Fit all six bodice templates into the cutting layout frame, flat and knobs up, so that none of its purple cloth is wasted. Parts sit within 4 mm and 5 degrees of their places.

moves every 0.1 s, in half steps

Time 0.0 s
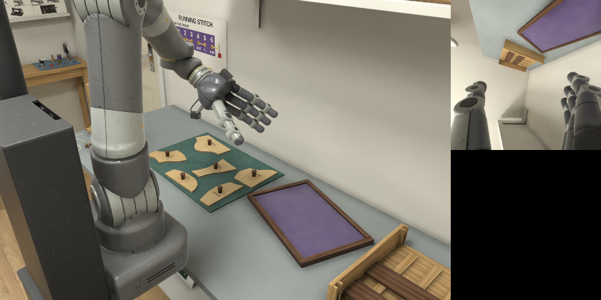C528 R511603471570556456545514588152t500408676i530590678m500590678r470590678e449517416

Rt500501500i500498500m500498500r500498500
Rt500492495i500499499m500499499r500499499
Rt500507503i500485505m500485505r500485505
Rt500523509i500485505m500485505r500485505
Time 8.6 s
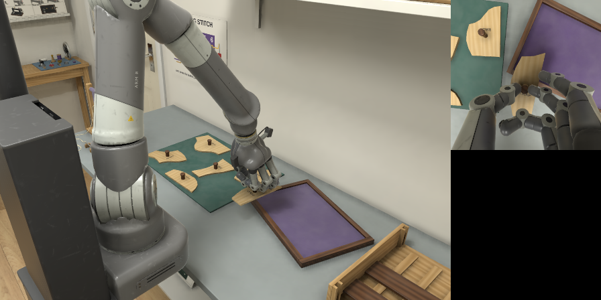C528 R519658486517597519568502427011t500479677i530533678m500514674r470475619e448519438

R587500429499512499500
R586500427499512499500
R584500426500512500500e537510520
R582502423500510500500e541512521
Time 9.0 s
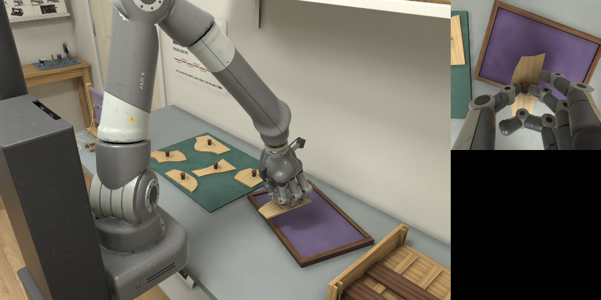C528 R538658470518597517561502421011t500479677i530533678m500514674r470475619e456521441

R580500422500510500500e547514518
R577502422500512500500
R573506423500512500500
R563516433500510500500
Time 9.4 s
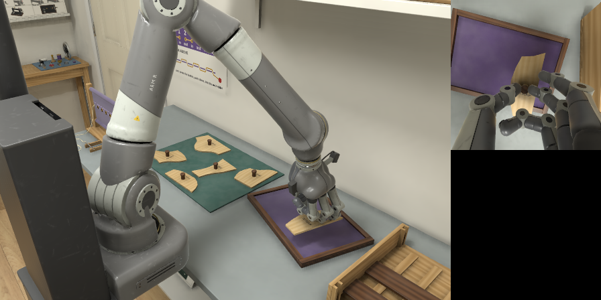C528 R555660453519597516555503416011t500479677i530533678m500514674r470475619e467525445

R549526447501508499500
R528532469
R511530486499502499500
R503516494
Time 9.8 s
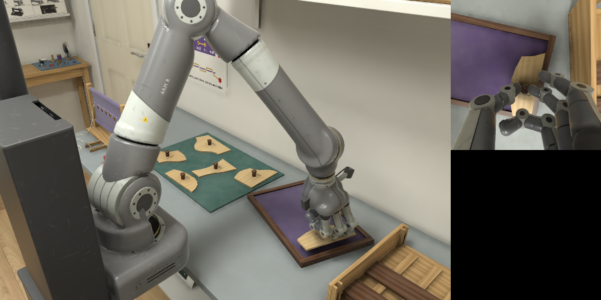C528 R560666447519597516552503415011t500479677i530533678m500514674r470475619e478529447

hold
hold
R499500501
R499502501
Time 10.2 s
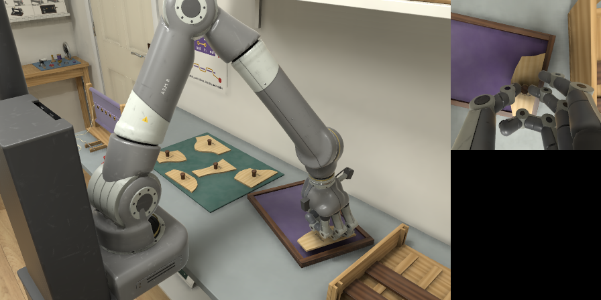C528 R560666447520597516552503415011t500479677i530533678m500514674r470475619e478529447

R497510497503502500500
R494518494504504501500
R496518496
R499516499
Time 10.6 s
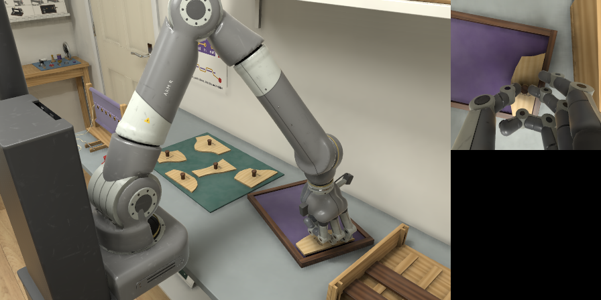C528 R559670446519597517551505414011t500479677i530533678m500514674r470475619e480530447

R499512499
R497508497
R499504496
R497502494
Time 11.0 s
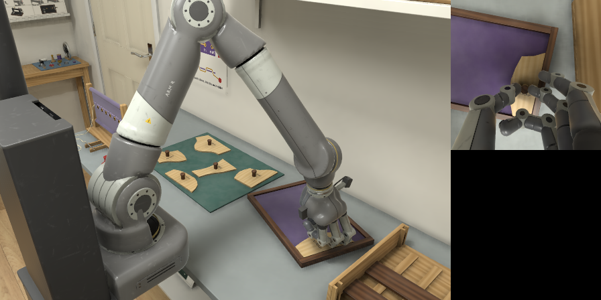C528 R559671445520597517551505414011t500479677i530533678m500514674r470475619e481531447

hold
hold
hold
Rt500489500m500507499
Rt500488499m500506499
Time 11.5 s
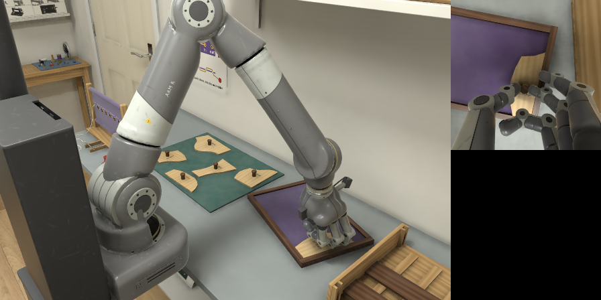C528 R559671445520597517551505414017t500476676i530533678m500516673r470475619e481531447

Rt500490498m500506499
Rt500491499m500509501
Rt500499500m500509503
Rt500502501m500504503
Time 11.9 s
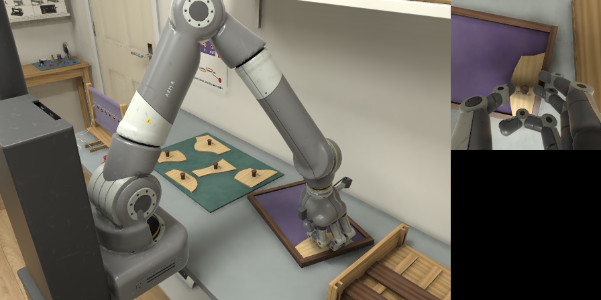C528 R559672445519597517551505414035t500467675i530533678m500526675r470475619e481531447

Rt500504501
Rm500500502
Rt500502500
hold
Rm500500501
hold
R500496500
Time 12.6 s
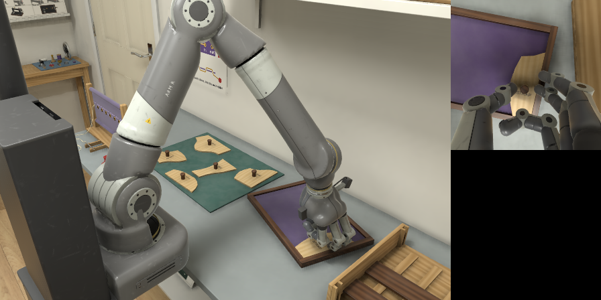C528 R559671445519597517551505414033t500471676i530533678m500527678r470475619e481531447

R500482500
R497464506500498500500
R486454520500490500500
R473454538501478499500
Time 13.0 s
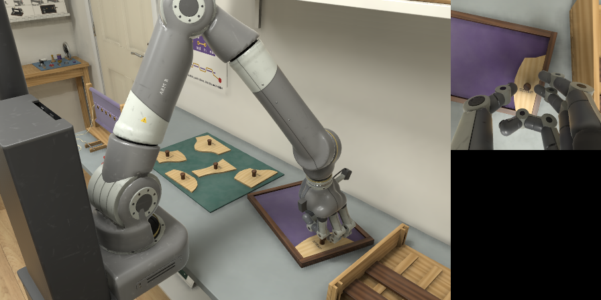C528 R558665447519597518554505416033t500471676i530533678m500527678r470475619e476527445

R458466557501466499500
R445480575499456499500
R438492591499450499500
R431498598501446499500
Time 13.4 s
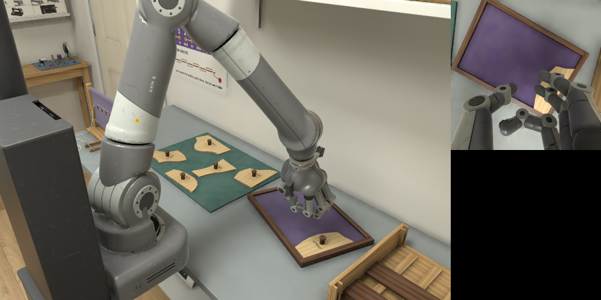C528 R546659463514596523577504437033t500471676i530533678m500527678r470475619e466523440

R430500599503444497500
R428500601503442497500
R427500602503444500500
R430500602503444500500
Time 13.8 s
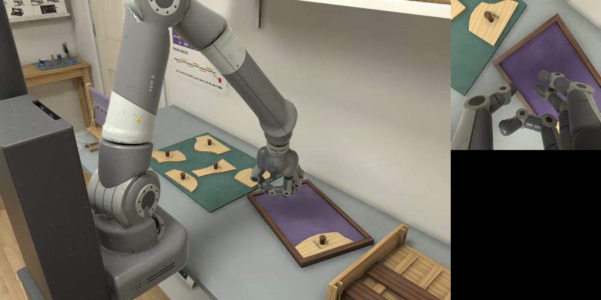C528 R530660486505596528597502476033t500471676i530533678m500527678r470475619e462522441

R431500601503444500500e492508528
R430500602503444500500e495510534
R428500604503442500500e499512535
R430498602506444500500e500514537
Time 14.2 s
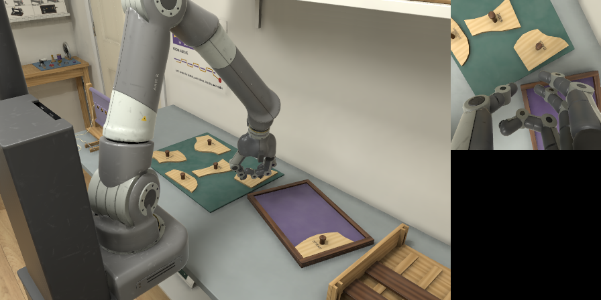C528 R513660508493595529598501520033t500471676i530533678m500527678r470475619e461524448

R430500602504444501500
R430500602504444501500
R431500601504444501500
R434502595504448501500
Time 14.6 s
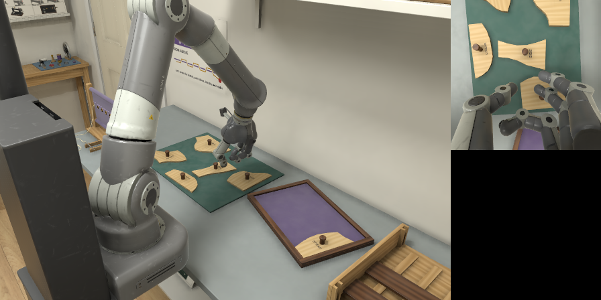C528 R497660531480595525580501560033t500471676i530533678m500527678r470475619e461529458

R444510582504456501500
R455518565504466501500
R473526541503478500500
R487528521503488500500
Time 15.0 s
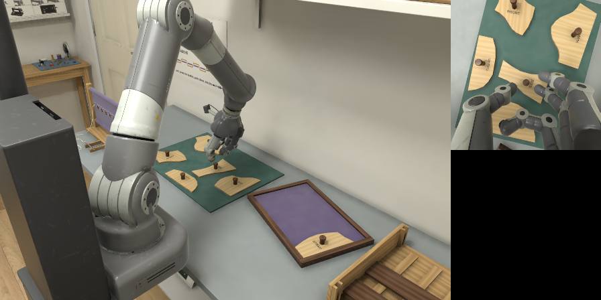C528 R487663545474594520561500579033t500471676i530533678m500527678r470475619e463535468

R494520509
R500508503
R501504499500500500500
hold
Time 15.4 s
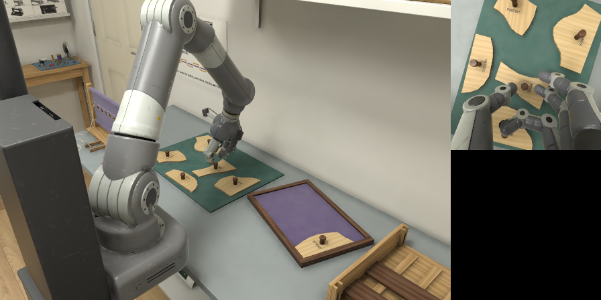C528 R486666547473594520559500580033t500471676i530533678m500527678r470475619e464537470

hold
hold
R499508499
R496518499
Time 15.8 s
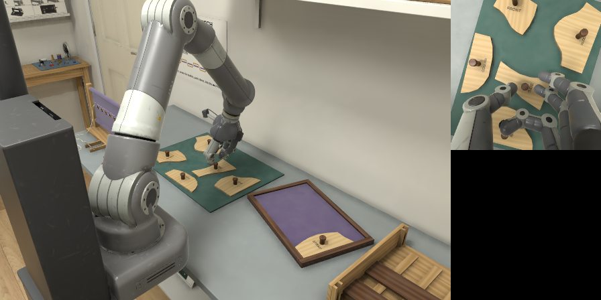C528 R486668546473594520559500580033t500471676i530533678m500527678r470475619e464537470

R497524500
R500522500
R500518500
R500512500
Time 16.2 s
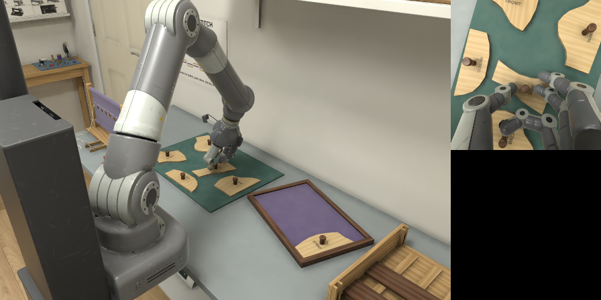C528 R486672547473594520559500580033t500471676i530533678m500527678r470475619e466539472

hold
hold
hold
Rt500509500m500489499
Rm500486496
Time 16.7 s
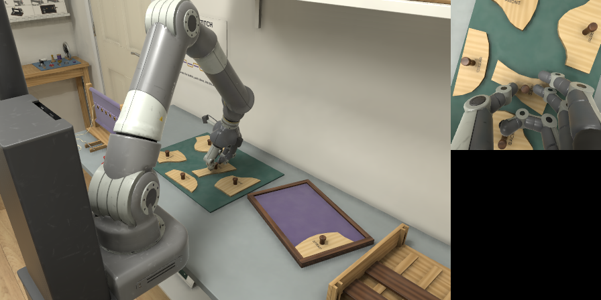C528 R486673547473594520559500580024t500474676i530533678m500521678r470475619e466539473

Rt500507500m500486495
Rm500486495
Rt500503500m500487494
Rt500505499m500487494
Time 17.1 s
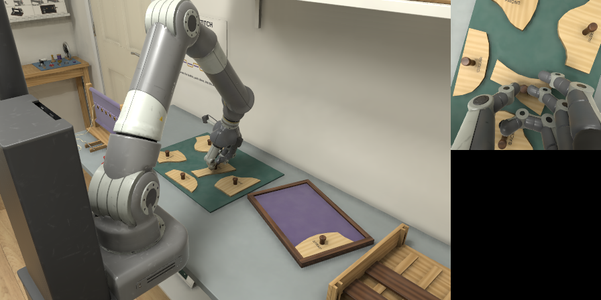C528 R486672547473594520559500580012t500476677i530533678m500512674r470475619e466539472

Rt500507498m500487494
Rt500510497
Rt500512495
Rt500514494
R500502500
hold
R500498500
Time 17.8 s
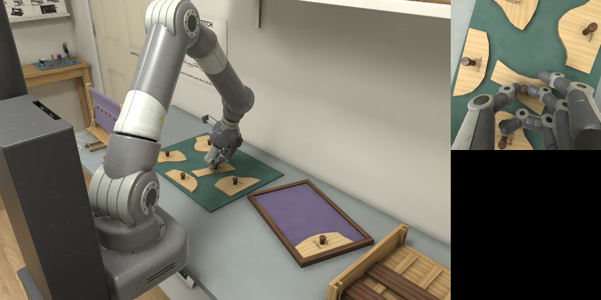C528 R486673547473594520559500580011t500478676i530533678m500513674r470475619e466539473

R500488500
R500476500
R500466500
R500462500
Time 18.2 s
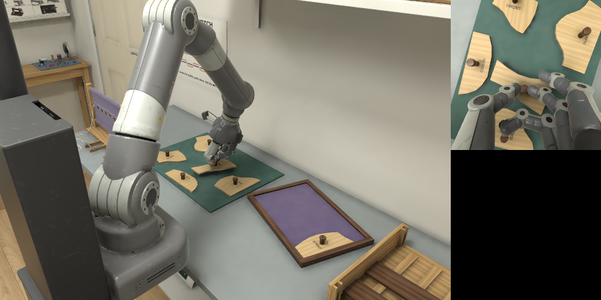C528 R486668547473594520559500580011t500478676i530533678m500513674r470475619e465537470

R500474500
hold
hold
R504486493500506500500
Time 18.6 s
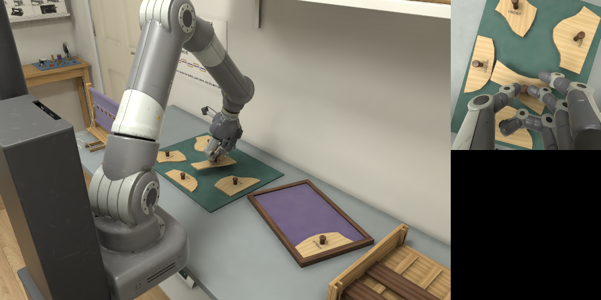C528 R486665547473594520559500580011t500479676i530533678m500513674r470475619e464536469

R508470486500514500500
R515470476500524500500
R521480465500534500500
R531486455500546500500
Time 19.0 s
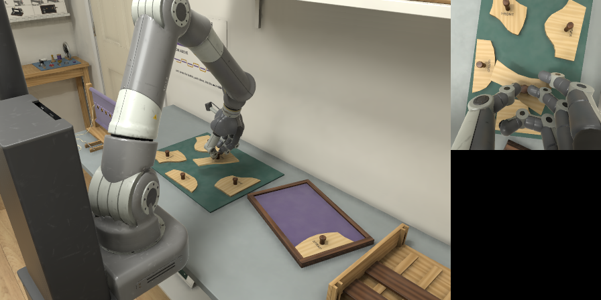C528 R489659542478594525573499568011t500479676i530533678m500513674r470475619e461531462

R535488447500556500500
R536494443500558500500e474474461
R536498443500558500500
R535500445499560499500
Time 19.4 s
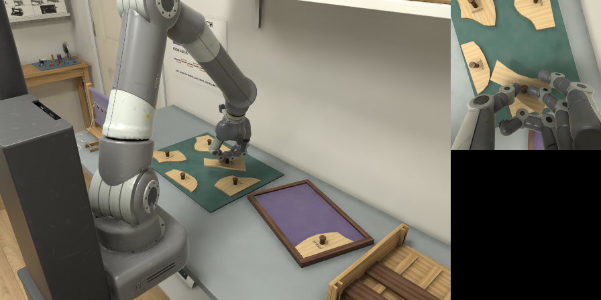C528 R497658530490594533595500531011t500479676i530533678m500513674r470475619e457525453

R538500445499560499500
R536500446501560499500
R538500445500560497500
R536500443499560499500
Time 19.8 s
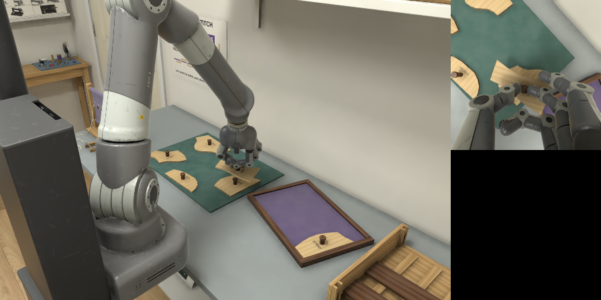C528 R506658517506594534599499484011t500479676i530533678m500513674r470475619e453522446

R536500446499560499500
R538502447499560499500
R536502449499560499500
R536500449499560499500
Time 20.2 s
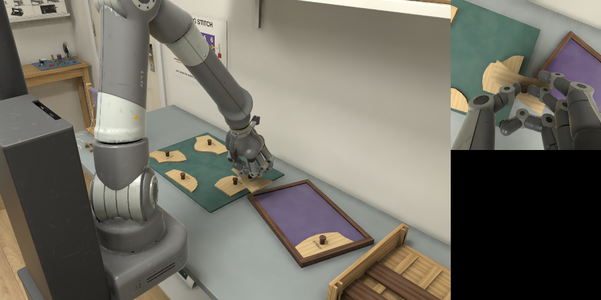C528 R515658505521594527581499441011t500479676i530533678m500513674r470475619e448521443

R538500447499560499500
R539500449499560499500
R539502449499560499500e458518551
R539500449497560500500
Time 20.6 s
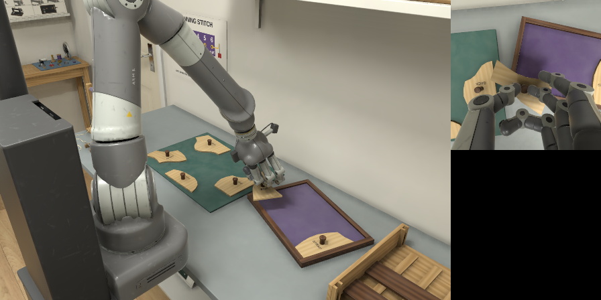C528 R524658493531594515546500411011t500479676i530533678m500513674r470475619e441523449

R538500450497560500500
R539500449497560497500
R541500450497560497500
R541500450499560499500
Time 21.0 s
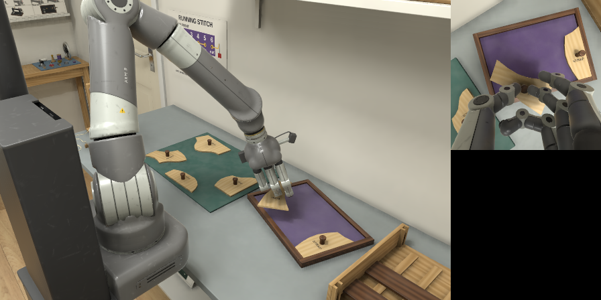C528 R532658481534594499501499400011t500479676i530533678m500513674r470475619e435530464

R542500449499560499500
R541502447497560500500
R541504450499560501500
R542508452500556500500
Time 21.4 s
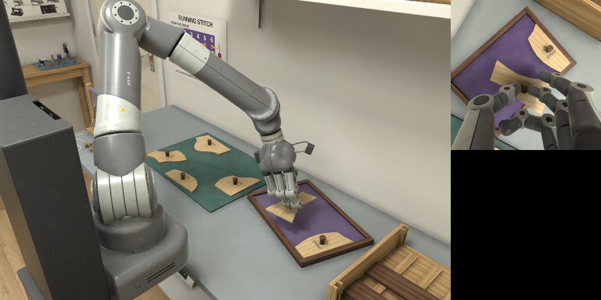C528 R541658470530594483455498411011t500479676i530533678m500513674r470475619e436542481

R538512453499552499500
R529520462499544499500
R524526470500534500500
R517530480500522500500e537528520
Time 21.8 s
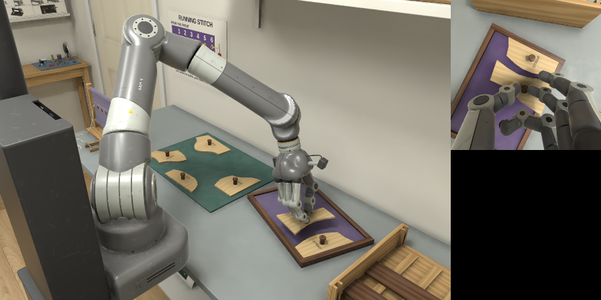C528 R548663461522594474428498431011t500479676i530533678m500513674r470475619e445553491

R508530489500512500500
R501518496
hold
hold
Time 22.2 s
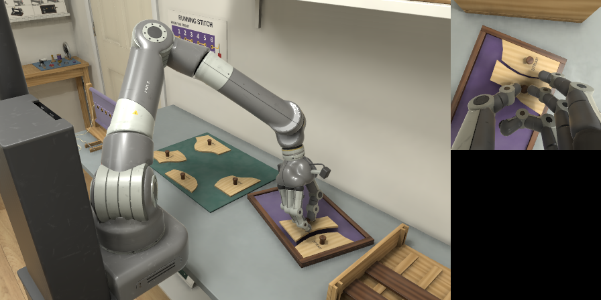C528 R550667460521594472424498435011t500479676i530533678m500513674r470475619e449556493

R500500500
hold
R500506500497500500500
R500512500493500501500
